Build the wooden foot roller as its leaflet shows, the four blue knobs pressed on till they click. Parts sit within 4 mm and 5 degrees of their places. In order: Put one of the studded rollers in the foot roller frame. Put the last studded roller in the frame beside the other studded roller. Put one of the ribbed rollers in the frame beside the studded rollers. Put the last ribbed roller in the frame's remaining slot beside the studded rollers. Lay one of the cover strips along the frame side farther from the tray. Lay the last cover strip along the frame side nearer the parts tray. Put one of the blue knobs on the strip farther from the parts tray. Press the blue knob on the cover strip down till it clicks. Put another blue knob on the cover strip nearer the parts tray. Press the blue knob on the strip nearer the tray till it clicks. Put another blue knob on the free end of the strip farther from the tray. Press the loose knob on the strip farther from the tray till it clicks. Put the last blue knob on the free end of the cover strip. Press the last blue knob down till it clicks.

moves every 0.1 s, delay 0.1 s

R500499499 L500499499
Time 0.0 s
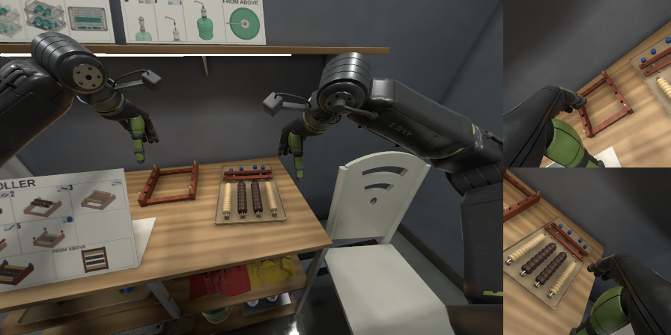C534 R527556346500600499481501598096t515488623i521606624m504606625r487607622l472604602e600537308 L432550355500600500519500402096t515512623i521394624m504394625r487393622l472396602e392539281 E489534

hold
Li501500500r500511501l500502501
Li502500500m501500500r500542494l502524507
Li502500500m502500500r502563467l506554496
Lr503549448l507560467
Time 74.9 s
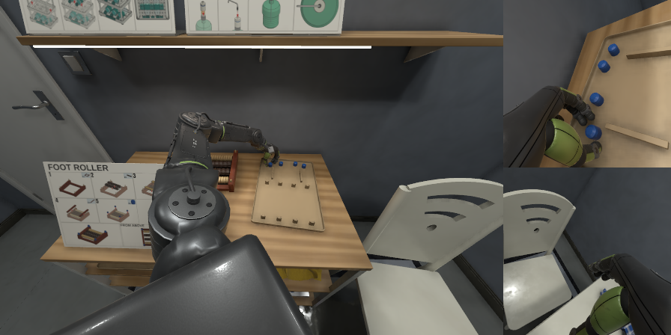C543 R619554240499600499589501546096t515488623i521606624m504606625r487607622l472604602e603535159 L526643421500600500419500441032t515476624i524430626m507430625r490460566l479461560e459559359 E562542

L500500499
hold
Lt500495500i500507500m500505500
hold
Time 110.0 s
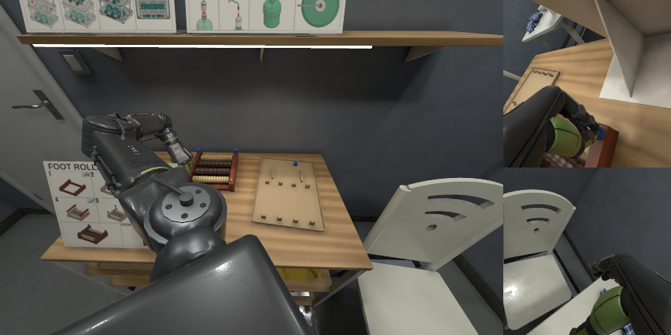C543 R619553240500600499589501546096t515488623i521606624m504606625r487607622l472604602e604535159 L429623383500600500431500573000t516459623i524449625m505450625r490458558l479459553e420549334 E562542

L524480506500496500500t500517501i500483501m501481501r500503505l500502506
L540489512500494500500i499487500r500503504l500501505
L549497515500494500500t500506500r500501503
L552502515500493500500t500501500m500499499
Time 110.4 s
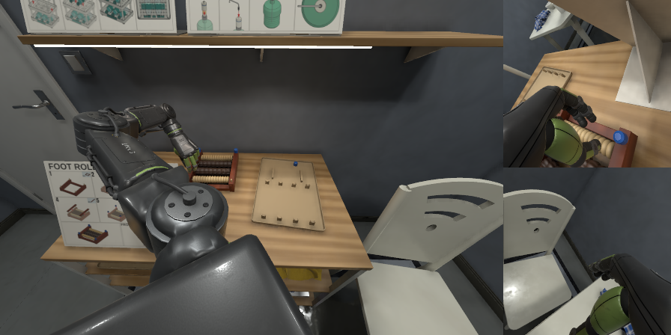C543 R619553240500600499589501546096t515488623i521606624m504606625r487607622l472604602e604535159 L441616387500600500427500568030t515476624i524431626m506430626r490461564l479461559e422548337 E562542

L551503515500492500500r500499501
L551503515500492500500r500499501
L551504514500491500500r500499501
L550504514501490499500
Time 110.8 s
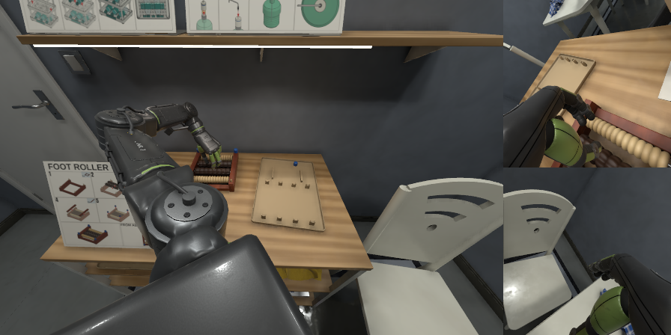C543 R619553240500600499589501546096t515488623i521606624m504606625r487607622l472604602e603535159 L463618393500600499419500559031t515476624i524430626m506430625r490460565l479461559e428550343 E562542

L550504515501490499500
L551504515501489500500
L551504515500488500500
L550504515500488500500
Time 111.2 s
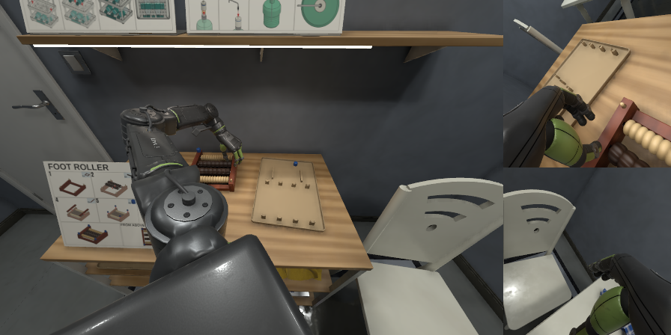C543 R619553240499600499589501546096t515488623i521606624m504606625r487607622l472604602e603535159 L485621400500600500411500545031t515476624i524430626m506430625r490460566l479461559e437552350 E562542

L549504514501488500500
L549504514501487500500
L550503514501486499500
L550504515501485499500
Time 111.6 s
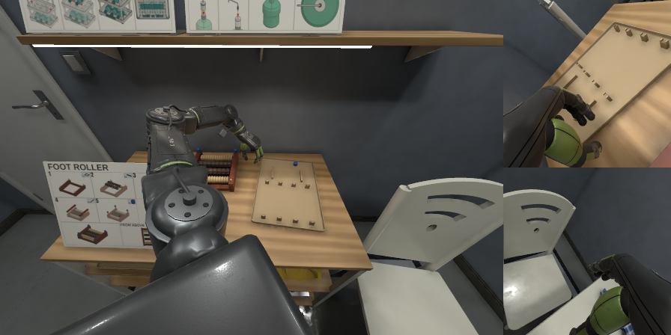C543 R619553240499600499589501546096t515488623i521606624m504606625r487607622l472604602e603535159 L507623406499600500404500528031t515476624i524430626m506430625r490460566l479461559e449554356 E562542

L549504515501485500500
L550504515501484500500
L550503514500484500500
L550504514500483500500e538504507
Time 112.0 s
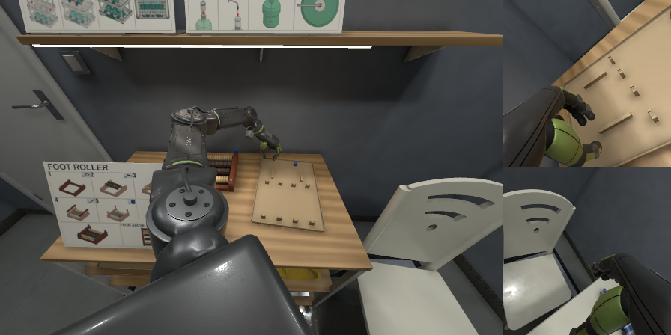C543 R619553240499600499589501546096t515488623i521606624m504606625r487607622l472604602e603535159 L528625413500600500400500504031t515476624i524430626m506430625r490460566l479461559e463558360 E562542

L550504514501482500500e541501506
L548503514501482500500
L544503513501483500500
L537505511501485500500
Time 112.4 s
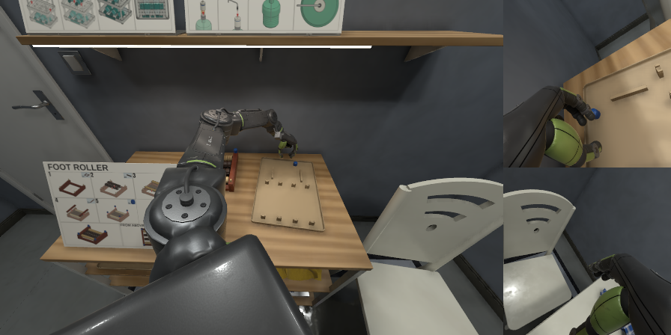C543 R619553240499600499589501546096t515488623i521606624m504606625r487607622l472604602e603535159 L550628419499600499402499478031t515476624i524430626m506430625r490460566l479461559e482559362 E562542

L526504508501489500500
L515503504501493500500
L506501501
hold
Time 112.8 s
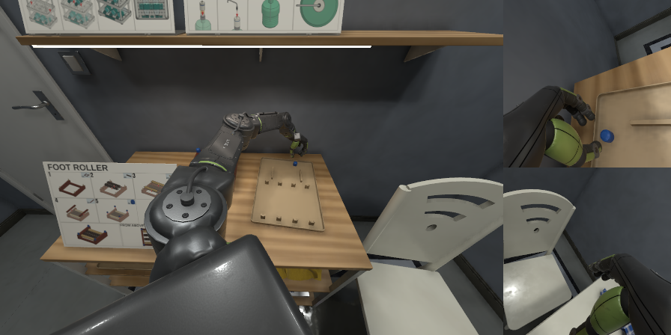C543 R618553240499600499589501546096t515488623i521606624m504606625r487607622l472604602e603535159 L560630423499600499407499464031t515476624i524430626m506430625r490460566l479461559e490561361 E562542

hold
hold
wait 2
L498497498
hold
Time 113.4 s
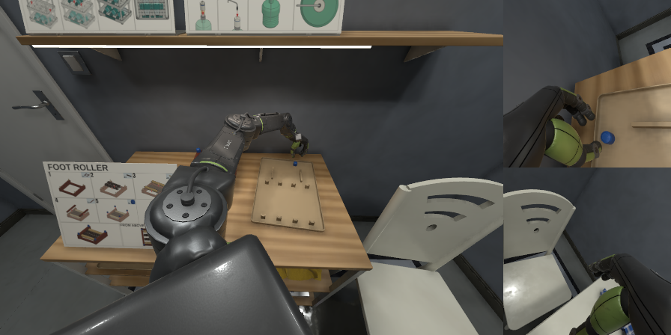C543 R618553240499600499589501546096t515488623i521606624m504606625r487607622l472604602e603535159 L560630423499600500407499464031t515476624i524430626m506430625r490460566l479461559e490561361 E562542

hold
hold
L499502498
L499507497
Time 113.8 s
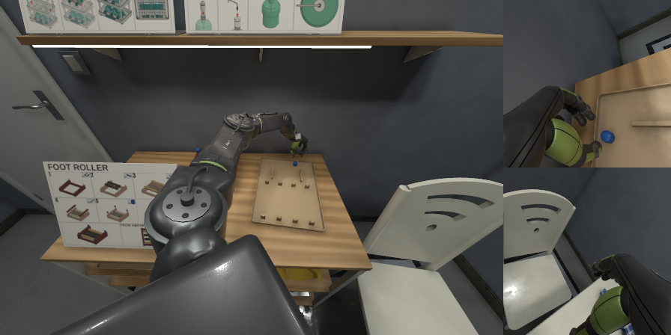C543 R618553240499600499589501546096t515488623i521606624m504606625r487607622l472604602e603535159 L560630423499600500407499464031t515476624i524430626m506430625r490460566l479461559e490561361 E562542

L499514497500499499500
L499519498
L500519499
L500516499
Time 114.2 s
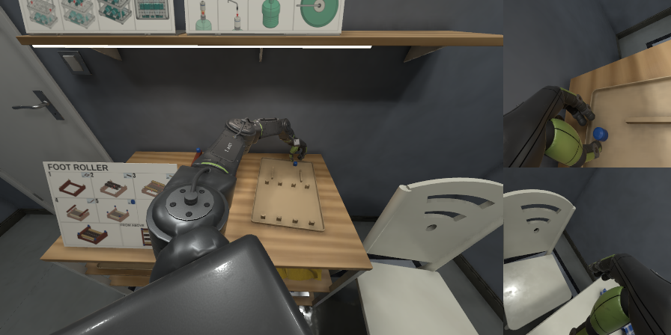C543 R619553240499600499589501546096t515488623i521606624m504606625r487607622l472604602e603535159 L560638422500600500407500464031t515476624i524430626m506430625r490460566l479461559e492566360 E562542

L500511498
L499508499
hold
hold
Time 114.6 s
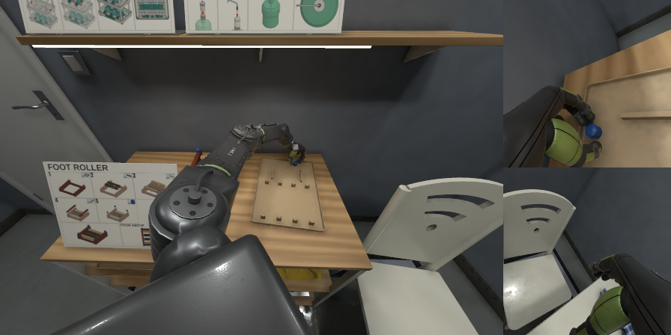C543 R618553240499600499589501546096t515488623i521606624m504606625r487607622l472604602e603535159 L560643422500600500407500464031t515476624i524430626m506430625r490460566l479461559e494569359 E562542

L499498499
Lt500495500i500507499m500504500
hold
Lt500495500i500506500m500504500
Lt500495500i500504500m500504500
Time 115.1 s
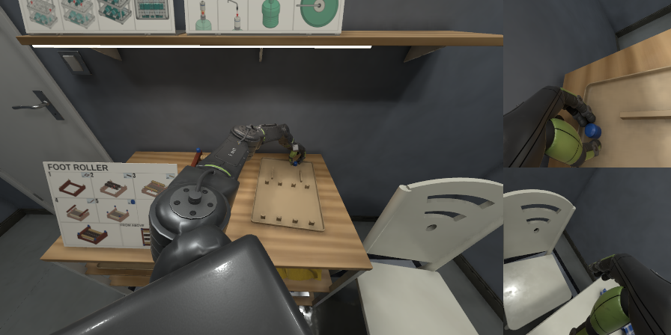C543 R618553240499600499589501546096t515488623i521606624m504606625r487607622l472604602e603535159 L560643422500600500407500464022t515472624i524436625m506433625r490460566l479461559e494569359 E562542

Li500504500m500504500
Lt499500500i500501500m500504500
Lt500501500m500504500
Lm500505500
